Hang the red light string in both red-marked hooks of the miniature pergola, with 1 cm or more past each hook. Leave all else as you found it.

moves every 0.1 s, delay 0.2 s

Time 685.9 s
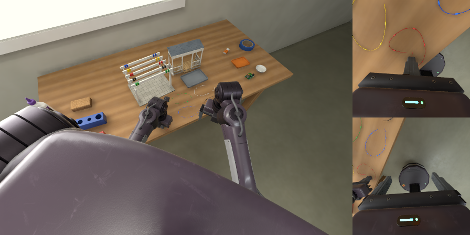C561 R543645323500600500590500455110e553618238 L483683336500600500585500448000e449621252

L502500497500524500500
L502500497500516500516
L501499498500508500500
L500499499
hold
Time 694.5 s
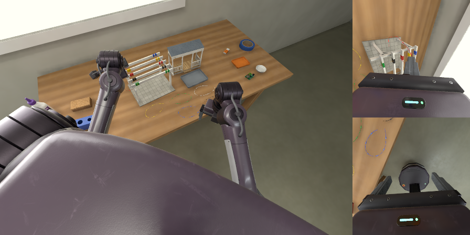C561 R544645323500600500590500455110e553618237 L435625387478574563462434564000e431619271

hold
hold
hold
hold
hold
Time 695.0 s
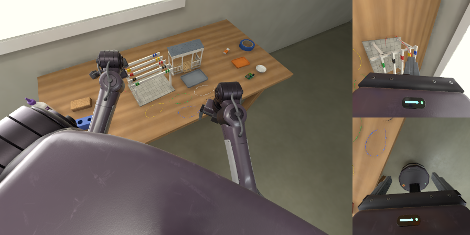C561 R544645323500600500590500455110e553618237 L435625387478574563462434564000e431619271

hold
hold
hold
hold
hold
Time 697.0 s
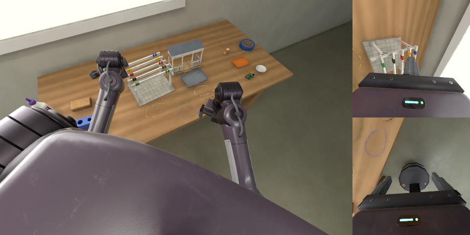C561 R544645323500600500590500455110e553618237 L435625387478574563462434564000e432619271

hold
hold
hold
hold
hold
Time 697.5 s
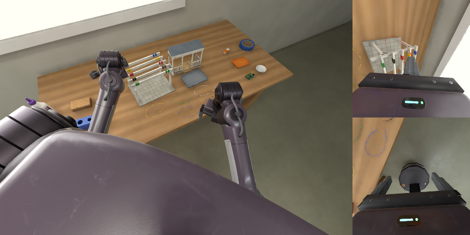C561 R544645323500600500590500455110e553618237 L435625387478574563462434564000e432619271

hold
hold
hold
hold
hold
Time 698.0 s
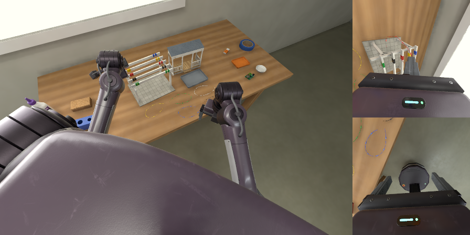C561 R544645323500600500590500455110e553618237 L435625387478574563462434564000e432619271

hold
hold
hold
hold
hold
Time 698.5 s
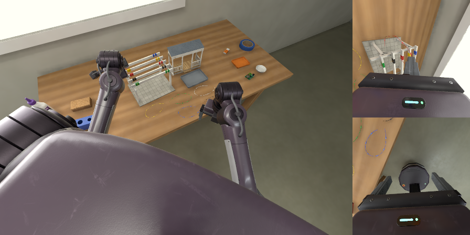C561 R544645323500600500590500455110e553618237 L435625387478574563462434564000e432619271

hold
hold
hold
hold
L501499499
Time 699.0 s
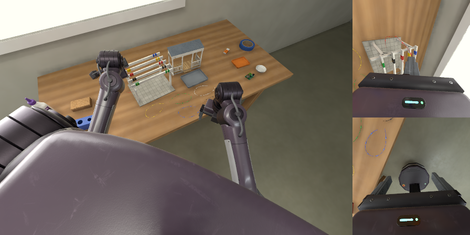C561 R544645323500600500590500455110e553618237 L435625387478574563462434564000e432619271

L504499501
L509498503499500500500
L515498507498500500500
L520499511498499500500
L522499513498499500500
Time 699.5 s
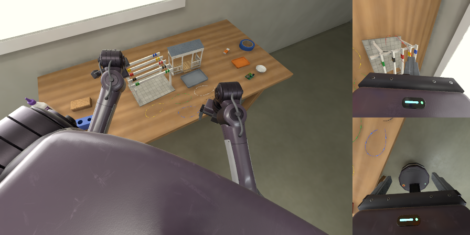C561 R544645323500600500590500455110e553618238 L438625389478575562462434565000e429617275

L521499515498499500500
L517499517498499500500
L513500519498500500500
L511500520498500499500
L511501520497499499500
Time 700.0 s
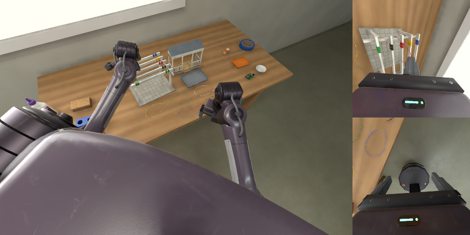C561 R544645323500600500590500455110e553618237 L448625398476577559461437567000e429613289

L515502517497499500500
L519503514497499500500
L521503511497499500500
L522502509498499500500
L523501504498499499500
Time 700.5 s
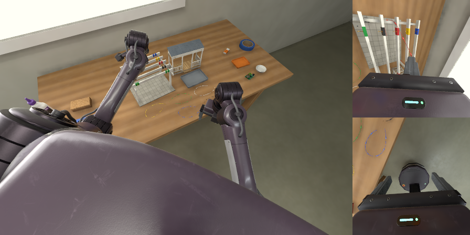C561 R544645323500600500590500455110e553618237 L456627408476581553459442570000e436609302

L524501499497499499500
L525501497497499500500
L524501497497500500500
L522503500498500499500
L519507504498499499500
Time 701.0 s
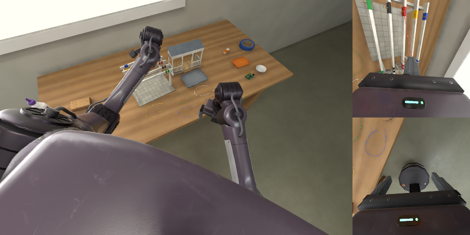C561 R543645323500600500590500455110e553619237 L468628410475584549457445572000e440607307

L515510505498499500500
L512512505498500500500
L508513504
L506512503499500500500
L504509501
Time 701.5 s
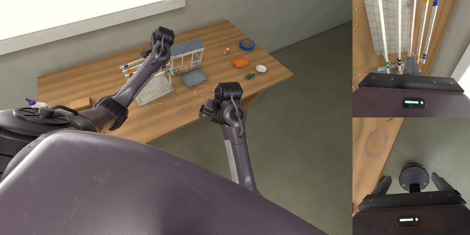C561 R543645323500600500590500455110e553618237 L478634412475586544456449574000e449605312

L502505500
L501503499
hold
hold
L500499499500499500500
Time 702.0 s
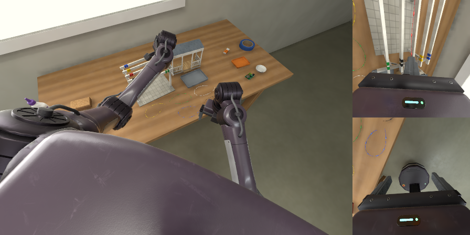C561 R543645323500600500590500455110e553619237 L479639414475586544456450575000e451604312

L500500500
L501501502
L500503502
L500503502
L500502501
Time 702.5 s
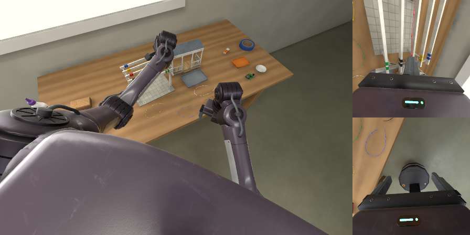C561 R543645323500600500590500455110e553619237 L479640415474586543456450574000e452604312

L500502500e500499501
L500502499
L499502499
L500502499
L501502498
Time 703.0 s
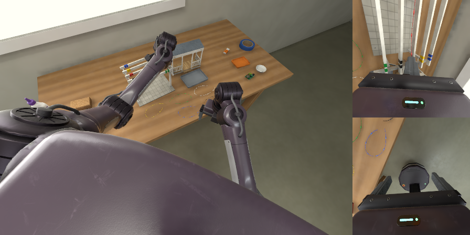C561 R543645323500600500590500455110e553619237 L479642416474586543456450574000e452604313

L500502498
L500502499
L500502499
L500501499
L500501499
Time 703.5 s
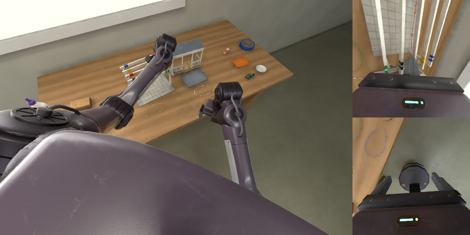C561 R543645323500600500590500455110e553618237 L479643416474586543456450574000e452604312

hold
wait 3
L500500498500500500512
hold
hold
hold
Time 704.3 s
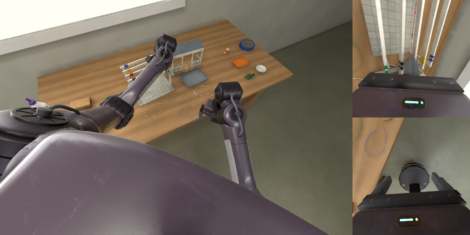C561 R543645323500600500590500455110e553618237 L479643416474586544456449574000e452604312

hold
hold
hold
hold
L500497498
L501493496500500500505
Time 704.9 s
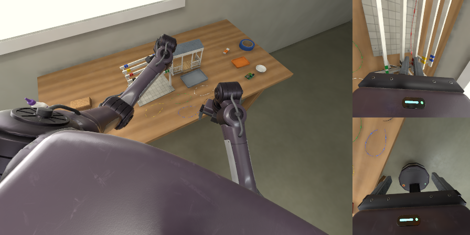C561 R543645323500600500590500455110e553618237 L479644416474586543456450574012e452604312

L503488493
L505482490501501499517
L504477485505503498500
L502473481508505497533
L500471479511506496500
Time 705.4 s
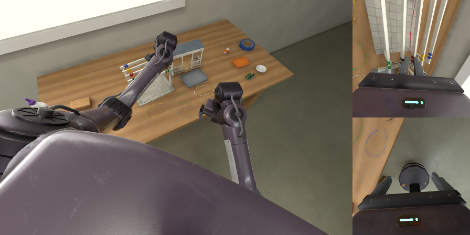C561 R543645323500600500590500455110e553619237 L480636412477585547456448573027e448606310

L500471479512507495509
L500478484509506496500
L500486490506503498500
L501493495503501499500
hold
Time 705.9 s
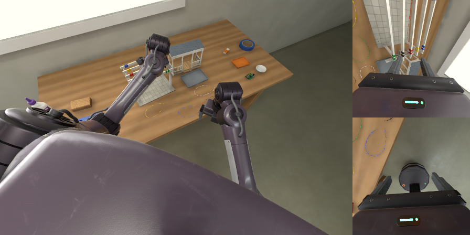C561 R543645323500600500590500455110e553619237 L481624403489577563460438568051e439612300

hold
hold
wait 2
L500498498
hold
hold
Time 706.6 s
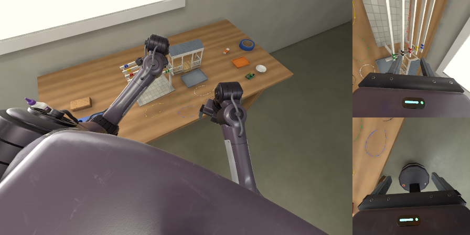C561 R543645323500600500590500455110e553618237 L480623403489577563460438568051e439612299

hold
hold
hold
hold
hold
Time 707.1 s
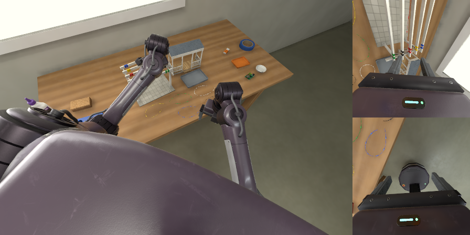C561 R543645323500600500590500455110e553618237 L480623403489577563460438568051e438612299

hold
hold
hold
hold
hold
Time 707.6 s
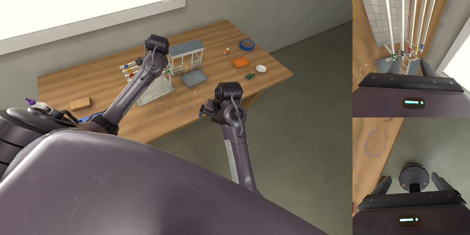C561 R543645323500600500590500455110e553618237 L480623403489577563460438568051e438612299

done
